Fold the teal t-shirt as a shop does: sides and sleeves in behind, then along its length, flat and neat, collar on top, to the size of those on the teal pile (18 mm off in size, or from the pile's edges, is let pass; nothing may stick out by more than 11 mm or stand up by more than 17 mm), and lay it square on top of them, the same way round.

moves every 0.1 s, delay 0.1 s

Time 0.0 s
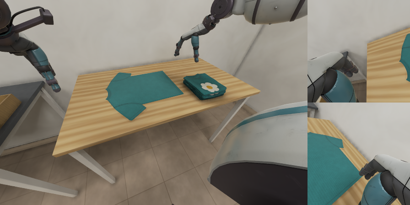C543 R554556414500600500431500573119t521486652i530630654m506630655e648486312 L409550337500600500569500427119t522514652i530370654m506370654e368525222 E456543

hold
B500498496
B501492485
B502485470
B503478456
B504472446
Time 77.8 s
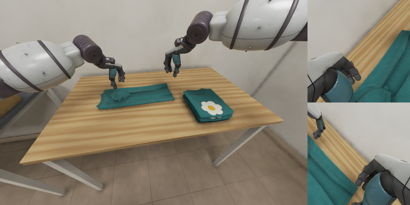C542 R530568394500600500451500587042t521527653i530589655m505590655e637502305 L450585394499600500474500403062t522482653i530401655m506399654e368545283 E490542

R499500500
L499501500i500496500
hold
hold
hold
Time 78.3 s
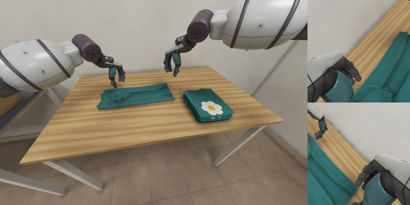C542 R530568394500600500451500587042t521527653i530589655m505590655e637502305 L450584394500600500473500404060t521482653i530402655m505401654e368545282 E490542

R501500500
R502500500
R504500500
R505499499
R506499499e503497496
R508499499499500500500e503495495
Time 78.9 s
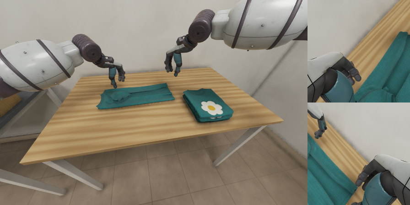C542 R531568394500600500451500587042t521527653i530589655m505590655e639502303 L450584394500600500473500404060t521482653i530402655m505401654e368545282 E490542

R509498498e505497494
R511498498499501501500e506495492
R512499498e507495491 Le500496501
R513498498500501500500e507496491
R515498497500501500500e508496490
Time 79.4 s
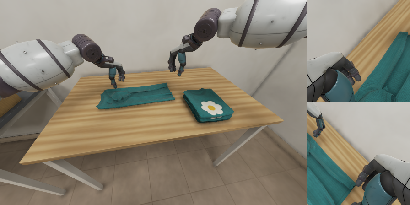C542 R537567393499600499452501588042t521527653i530589655m505590655e642499299 L450584394500600500473500404060t521482653i530402655m505401654e367544282 E490542

R516498497499501501500e509494488
R517498496499501501500e509495488
R518498496499502501500e510496487
R518498495499502501500e510496486
R519498494498501502500e510495485
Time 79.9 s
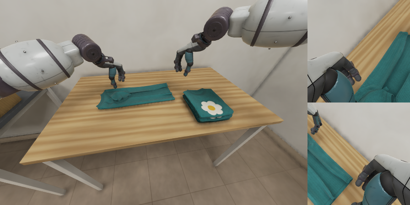C542 R546566391498600498454501589042t521527653i530589655m505590655e647497292 L450584394500600500473500404060t521482653i530402655m505401654e367544282 E490542

R520498494498501502500e511496484
R521498494499502502500e512498484
R521499493499502503500e512498483
R521499492499502503500e512498482
R521499492498502503500e513500481
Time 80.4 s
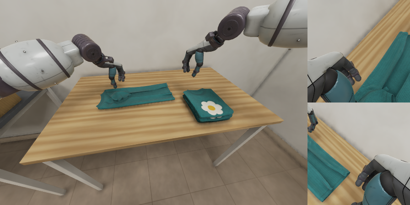C542 R557565388493600496457500590042t521527653i530589655m505590655e653496283 L450584394500600500473500404060t521482653i530402655m505401654e367544282 E490542

R521500491498502504500e512500481
R521500490499502505500e512500480
R520501490499502505500e513503480
R519501490498502505500e513505481
R518502489498502506500e512506481
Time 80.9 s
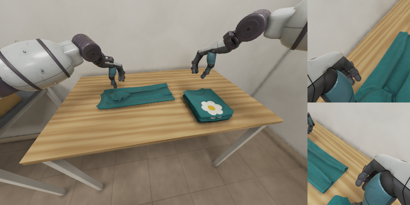C542 R568565382484599494461499592042t521527653i530589655m505590655e661498272 L450584394500600500473500404060t521482653i530402655m505401654e367544282 E490542

R516502489499502506500e513507479
R515504488499502507500e513511480
R514504487498502508500e513512480
R512504487499501508500e512514481
R509504486499500508500e514519479
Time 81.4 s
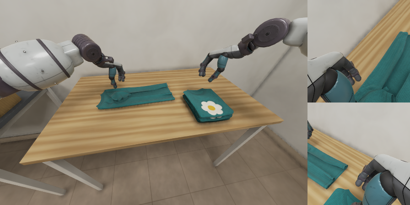C542 R576566376471595493465496593042t521527653i530589655m505590655e668504261 L450584394500600500473500404060t521482653i530402655m505401654e367544282 E490542

R505504483500499509500e514527480
R500502481501497509500e514534481
R497501481501496508500
R495500482502495506500
R495500484503494505500
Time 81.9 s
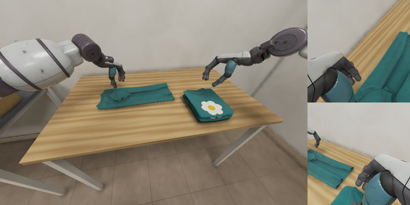C542 R576567366457590493462489592042t521527653i530589655m505590655e675523251 L450584394500600500473500404060t521482653i530402655m505401654e367544282 E490542

R496499486504493504500
R499501488504493503500
R501504493503493501500e500539498
R503508498503493500500e498532501
R503508502502494500500e497528503
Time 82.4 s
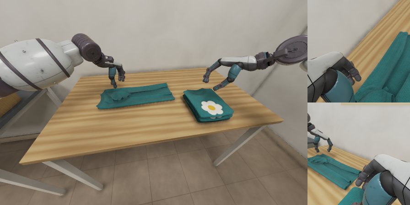C542 R575567360454588494452480585042t521527653i530589655m505590655e676546249 L450584393500600500473500404060t521482653i530402655m505401654e367543282 E490542

R503510503501495500500e496523505
R501512504501494500500e495521509
R499511506502494499500e494519511
R498510507502494499500e493517513
R496509507502493499500e492516515
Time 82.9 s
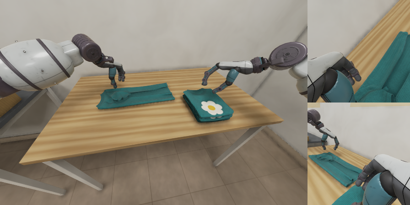C542 R576573363455589493443478579042t521527653i530589655m505590655e673558253 L450584393500600500473500404060t521482653i530402655m505401654e367544282 E490542

R493510507502493499500e491516516
R491509507502493499500e491515516
R490508507502492499500e490513518
R488507507502492499500e490512519
R486506507502492498500e489510520
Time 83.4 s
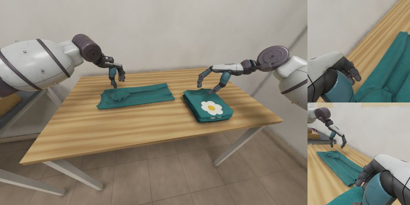C542 R572578366457590489432476569042t521527653i530589655m505590655e668566263 L450584394500600500473500404060t521482653i530402655m505401654e367544282 E490542

R484506506502491498500e489509520
R484504507503491498500e488506522
R484504507503491498500e488505522
R482502507503490498500e487504522
R482501507503490498500e487502522
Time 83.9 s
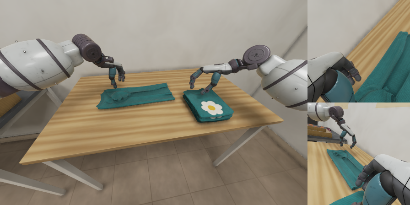C542 R564581370463592487421476556042t521527653i530589655m505590655e661569275 L450584394500600500473500404060t521482653i530402655m505401654e367544282 E490542

R481500506503491498500e487500522
R482499506503491498500e487499522
R482498505504490497500e487497522
R482498506504491497500e487496521
R482498505504491497500e486496521
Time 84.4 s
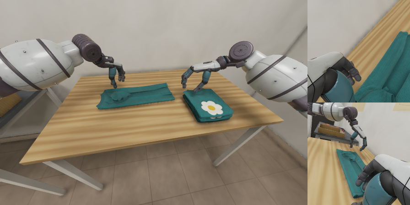C542 R554581373470594486411477539042t521527653i530589655m505590655e654568287 L450584394500600500473500404060t521482653i530402655m505401654e367544282 E490542

R483496505503491497500e487493520
R483496505503491497500e487491520
R484495505504491497500e487491519
R484495504504491496500e488491518
R486494504504492496500e488490517
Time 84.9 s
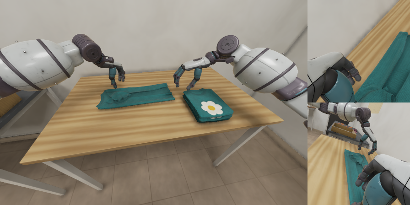C542 R546579376478597488404480521042t521527653i530589655m505590655e647564297 L450584394500600500473500404060t521482653i530402655m505401654e367544282 E490542

R486494503503492496500e488489516
R487494503503493497500e489488515
R488495503503493497500e489490514
R489494504503493496500e489488514
R490493504503493496500e490486513
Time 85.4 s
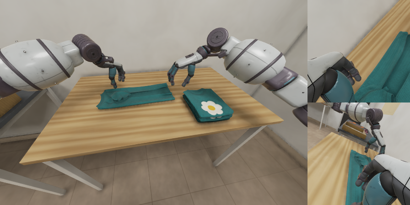C542 R539577378486599491401486506042t521527653i530589655m505590655e641558306 L450584394500600500473500404060t521482653i530402655m505401654e367544282 E490542

R490494503503494497500e491488511 L500500500
R492494502503494497500e492490509
R492494502503495497500e491489510
R492495502502495497500e492489509
R494494502502496497500e492491508
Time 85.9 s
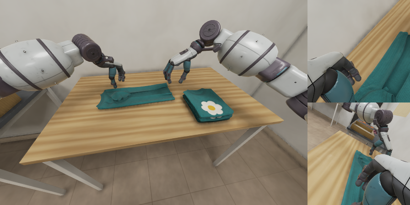C542 R534573380493600495400492495042t521527653i530589655m505590655e636552311 L450584394500600500473500404060t521482653i530402655m505401654e367544282 E490542

R495495502502496497500e493491507
R495495502502496498500e494490506
R495496502502496498500e495492505
R496496502502497498500e495493505
R497497501501498498500e496494504
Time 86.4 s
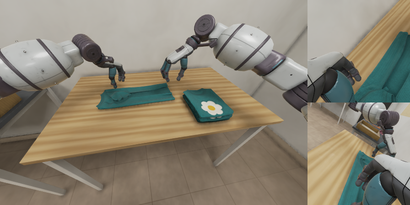C542 R532571381497600498401497487042t521527653i530589655m505590655e633547314 L450584394500600500473500404060t521482653i530402655m505401654e367544282 E490542

R498496501501498499500e497494503
R498497501501498499500
hold
R499499500
hold
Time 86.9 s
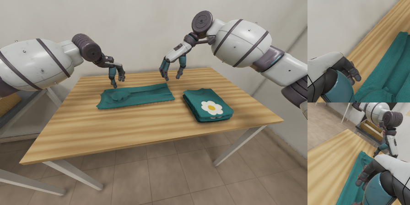C542 R531569382500600500401499484042t521527653i530589655m505590655e632546315 L450584394500600500473500404060t521482653i530402655m505401654e367544282 E490542

R500499500500499499500
hold
R499500500500500500500
hold
R500501500t500499500i500501500m500501500 L502500501t500497500i500502500m500502500
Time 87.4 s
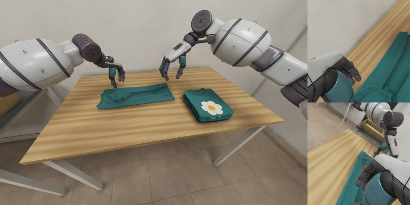C542 R531569381500600500401500484042t521527653i530589655m505590655e631545316 L450584394500600500473500404060t521482653i530402655m505401654e367544282 E490542

R501503500 L511499505500503500500t500494500i500505500m500505500
R501506500 L522499509500507501500
R501508501500500501500 L530499513499509501500t500495500i500505500m500505500
R500509501 L533499515500510500500t500500499i500501500m501500500e523498522
R500510501500500501500 L536499515500511500500t500492498i500505499m500503499e525499522
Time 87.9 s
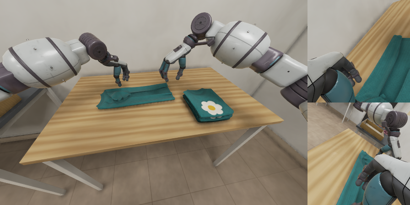C542 R531572382499600500401499484044t521526653i530590655m505590655e632547315 L460584398500600499463499407048t522476653i530408655m505407654e376544290 E490542

R500510500500500501500 L537499516500512500500t499500500i500501500m500501500e527499523
R500511500500500501500 L539501516500513500500t500499500i500502500
R501512500500500501500 L540501517500513500500t501491499i500507499m500504500
R501512501500500502500e503503497 L540502516500514500500t500501500i500499500m500500501
R500513500 L539503515500515500500t500494500i500503500m500502500
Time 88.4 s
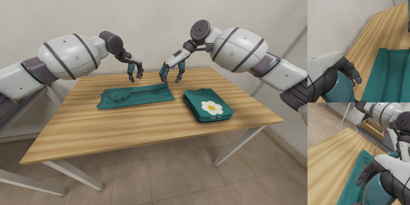C542 R531578382498600500401498484044t521526653i530590655m505590655e633550314 L481584406499600499442499418037t522470652i530414654m506410654e393544303 E490542

R500513500500500501500 L538504514501515500500t499505501i500496501m500499500
R500514500500500501500 L537506514501515500500e536502519
R501513501 L535506514500515500500
R501513500500500501500 L533506512500515500500t500502500
R501513500499500502500 L531508510500515500500
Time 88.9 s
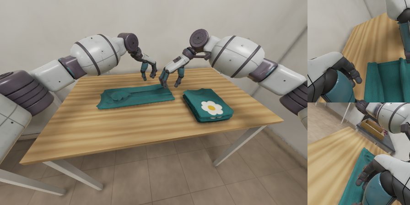C542 R531585382496600500401496483044t521526653i530590655m505590655e634553313 L501587414499600499421498438044t521474653i530410655m506409654e413547313 E490542

R500513500 L528509509500515500500
R500512501500500501500 L525510508500514500500
R500512501500500501500 L522510507501514501500
R500511500500500501500 L520510506501513501500
R500511500500500501500e502502498 L518509504500512500500
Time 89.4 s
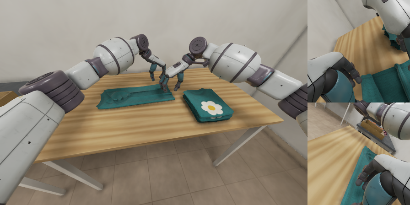C542 R531592382493600499402493484044t521526653i530590655m505590655e634557312 L515592418498600500407498462044t521474653i530410655m506409654e433549319 E490542

R500510500500500501500 L516509503500511500500
R500509501500500501500 L513510503500510501500
R500508500500500501500 L510509502500509501500e525495504
R500507500 L508507502500508500500e520492503
L504503501
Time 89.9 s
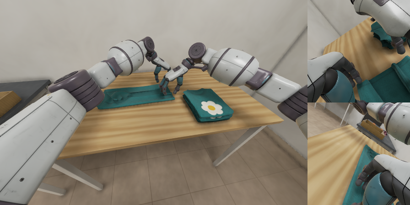C542 R531597382492600498402492484044t521526653i530590655m505590655e635558311 L522597420497600499402497481044t521474653i530410655m506409654e447548321 E490542

hold
R500499500
hold
R500501500 L501501500
R501505500 L502505500
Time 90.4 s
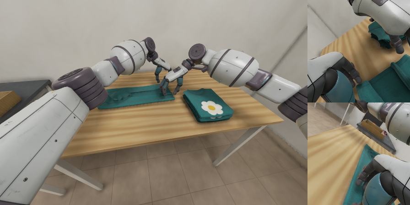C542 R531597382492600499402492484044t521526653i530590655m505590655e635558311 L523597420498600500401498483044t521474653i530410655m506409654e448548321 E490542

R501509501 L503508500e502500500
R501511501 L504510500e502499500
R501511501 L504509500e501501499
R501511500 L504511499e501502499
R501510500 L503510499
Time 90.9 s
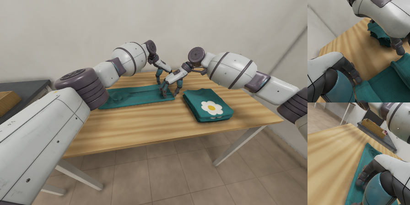C542 R531602383492600499402492484044t521526653i530590655m505590655e635561310 L525602420498600499401498483044t521474653i530410655m506409654e449548321 E490542

R500507500 L502507500e500499499
R500505500 L500505500e499497500
R500504500 L499503500e498498500
R500504500 L500503500e499501499
R500502500 Le500501499
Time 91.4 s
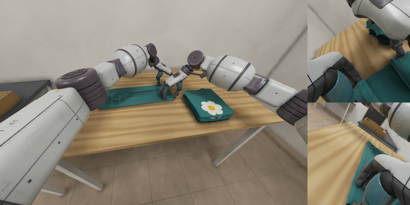C542 R532606383492600499402492484044t521526653i530590655m505590655e635562310 L525605420498600500401498483044t521474653i530410655m506409654e449548321 E490542

L500501500
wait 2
R499501500t501501501i500498500m500498500 L499501500t501499500i500502500m500502500
R498501500t501504499i500496499m500498499 L498501500t501495500i500504500
R498501500t501515497i500490498m501494498 L498502500500500499500t502484497i500511498m500505499
R498502500t502525493i500484496m501491497 L498502500t503473493i500518495m500509497
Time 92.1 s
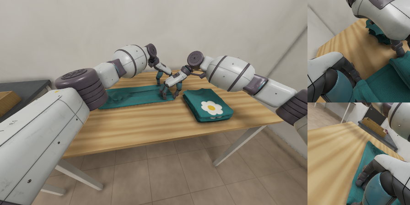C542 R531606383492600499402492484041t521527653i530588655m505589654e635562310 L525605420498600500401497483041t521473653i530412655m506411654e449548321 E490542

R497502500t503529491i500481495m500490497 L498502500t503469491i499520494m500511497
Rt502522493i500485496m500491498 L498501500i499514496m501509498
R498500499t501512497m500493499 L498500500t501489497m500506499
R498500499t501509498i499491498m500495500 L498500499t500492498i500508498m500504500
R498500500t500507498 L498500499t500494499i500508499
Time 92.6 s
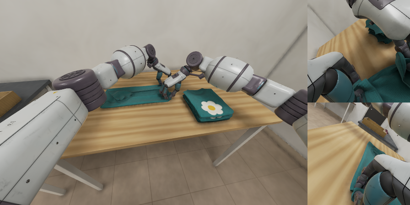C542 R530606382492600499402492484002t523553648i530574652m506576651e634562310 L524606419498600500401498483002t523448648i529427652m506423651e447549321 E490542

R498500500t500504499i500492498m500497500 L497501500t500496499i500507499
R497500500t500502500i500493499m500498501 L497501500t500498500i500506499m500502501
L497501500t500499500
R498501500t500503500m500498500 L497500500i500505499
R498501500t500506499i500493498m500497500 Lt500495499i500506499m500503500
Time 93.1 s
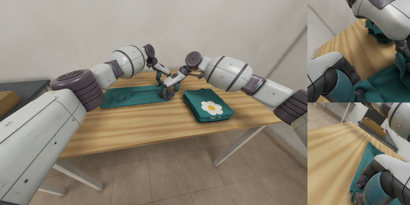C542 R529606382492600499402492484002t523550649i530572653m506574653e634562311 L522606419498600500401498483003t523450650i529428653m506425653e445549320 E490542

R497501499t500507498i500492497 L498501500t500490497i500510497m500504499
R497501500t501511496i500489496m500496499 L498501500t501486495i500512496m500505498
R497501500t501516494i500486495m500494498 L497501500t501481492i500516494m500507497
Rt502519492i499483494m500493497 L497501500t502480492i500517494
R498501500t502521491i499482493m501493497 L497501500t502478491i500518493m501507498
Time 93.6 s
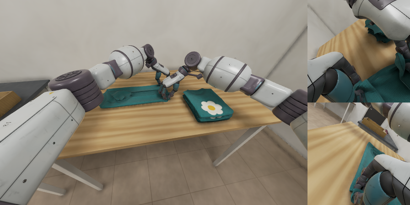C542 R527606382492600499402492484000t523551650i530572653m506571653e633563311 L521605419498600500401498483000t523449650i530428653m505429652e444549320 E490542

R498501500t502522490i499480492m501493497 Lt502477490i499519492
R498501500m501493497 L499501500i499520492m501507497
Rt502523490
Rm500492497 Lt502476490i500521492m500507497
hold
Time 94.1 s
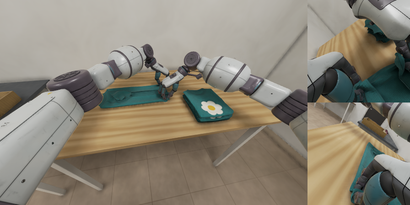C542 R527606382492600499402492484000t523551650i529572654m506570653e633563312 L520605419498600500401498483000t524449651i531428654m506431652e443549320 E490542

Ri500479492 Lm500508497
Rt503524490 Lt501475489i499522491
Lm501508497
R500501500i499479491m501492496 Li498522491
Rt502525489i498478491m501491496 Lt501474488
hold
Li497522491m500507497
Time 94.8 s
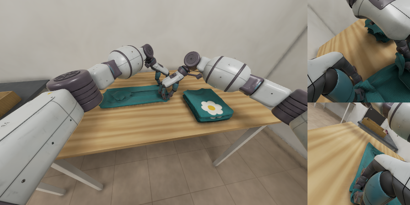C542 R527606382492600499402492484000t523551651i529572654m506569653e633563312 L520605419498600500401498483000t525449651i532429655m506432653e443549320 E490542

hold
R500500500 L499501500
R498496500500500499500 L498496500i498523490m501507497
R495490500500500498500 L495490500501500499500t502473488
R493484499501500497500e496489506 L493484499501500498500t502473488
R492481498501500496500e495486507 L491482498500500497500
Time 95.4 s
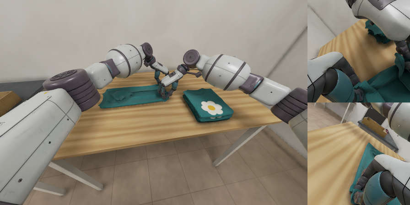C542 R525602381494600499402494483000t522551651i528572654m506569653e631560313 L519602419500600500401500483000t522449651i525429654m506433653e440548320 E490542

R490480497501500496500 L491480498500500497500
R489480498501500496500 L490480498500500497500
R488480498501500495500 L488480498500500496500e482492497
R486479497500500495500 L486479497501500496500
R483479496500500495500 L483479497501500496500
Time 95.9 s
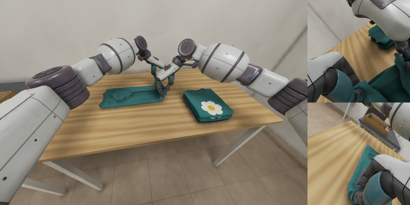C542 R519592380502600500401503483000t522551651i528572654m506569653e626554318 L513591417506600501402506483000t522449651i525429654m506433653e431544318 E490542

R482479496501500495500 L482480496500500496500
R480480497501500495500 L481481497500500496500
R480481496501501494500e482483513 L479482497500500496500
R477481495501500494500e482482512 L479483495500500496500
R477482495501500495500 L477483495501500496500
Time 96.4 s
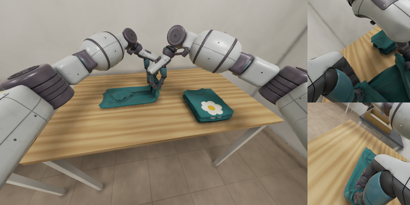C542 R510582378512599502402512484000t522551651i528572654m506569653e619548323 L504581416512599502402513484000t522449651i525429654m506433653e422543316 E490542

R475484495501500495500 L476484495501500496500
R475486495501500494500 L475486495500500497500e479497492
R474488495501500495500 L475488496500500497500e480497492
R474489495501500495500 L474488496500500496500e480499492
R475490495501500495500i501478491 L475491495500501496500
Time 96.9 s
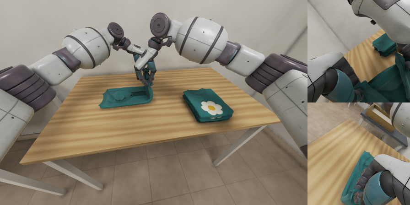C542 R497574376521598503404521484000t522551651i528572654m506569653e606540330 L491573413519598504403519484000t522449651i525428654m506433653e410542312 E490542

R475490495501500496500 L475491495500500497500
R477492495501500496500e478488507 L477493495500500497500
R478494495501500496500e479488506 L479494496
R480495496501500497500t503526488 L481495496500500498500
R483496497501500498500 L484496497500500498500
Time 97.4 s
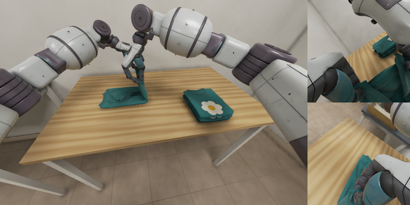C542 R484569373529596505406529484000t523551651i529571654m506569653e593534335 L478569411524597504404524484000t522449651i525428654m506433653e400543308 E490542

R491498498 L490499498
L497499500
R501500500500500500500
hold
hold
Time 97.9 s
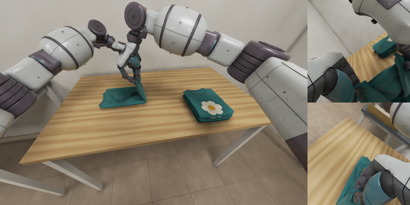C542 R481569373530595505406531484000t523551651i529571654m506569653e588533336 L475568410525597504405526484000t522449651i525428654m506433653e397544306 E490542

hold
L499500500
R500500500
hold
hold
R496490499500500497500 L496490500501500498500
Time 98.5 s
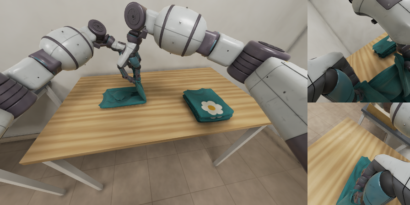C542 R481569373530595505406531484000t523551651i529571654m506569653e588533336 L475568410525597504405526484000t522449651i525428654m506433653e397544306 E490542

R492481499501500495500 L492481500501500496500
R485478498501500495500i500478491 L486478498501500496500e493492497
R482482497501500494500 L482482497501500496500e490494494
R476488495501500494500 L477488496500500495500e487499492
R471494495501500494500t502527488 L471496495500500495500
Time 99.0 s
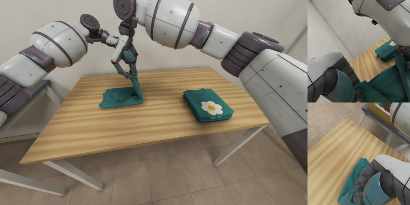C542 R475560372538592506409539485000t523551651i531571654m506569653e576525338 L469559410531595506406532485000t522449651i525428654m506433653e393542304 E490542

R468502495501500494500e464490502 L468503495501500496500
R467506495502500495500e465491501 L467507495501500496500
R467510494502500495500m500491496 L468510494500500496500
R468514494501500495500 L468515495500500496500
R469518495501500495500 L469518496501500496500
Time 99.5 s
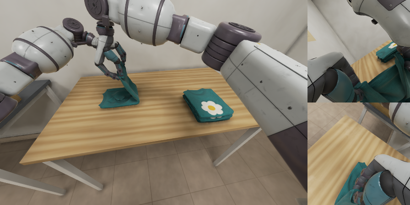C542 R460562370547588508413547485000t523551651i531571655m506568653e560521339 L454561407538592506409539485000t522449651i525428654m506433653e386547298 E490542

R470521496502500494500i498478491 L470522495500500496500e488514488
R472523495502500494500 L472523495500500496500e489513489
R474524495501500495500 L474525496501500496500e491515490
R476527496501500495500t502528488 L477526496501500496500e494517492
R478528497501500495500 L479528497500500496500e496516492
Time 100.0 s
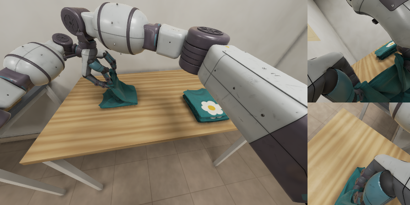C542 R443574367557582509419558487000t523550651i531570655m506568653e537525337 L437574404546588508413547486000t522449651i525428654m506433653e379557291 E490542

R481528497502500495500i498478490 L481528497500500496500e497515494
R484527497502499495500t502528487m501491496 L484527497501500496500e498515495
R487524497501499495500 L488525498501500496500
R490521498501500496500 L490521499500500497500
R495513499501500497500 L495514499500500498500
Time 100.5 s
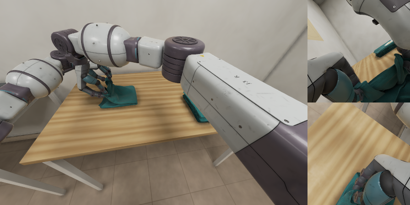C542 R434588365565575510426566487000t524551652i532570655m506568653e523531334 L428588403553584509417554486000t522449651i525428654m506433653e379565289 E490542

hold
R500499500
hold
hold
hold
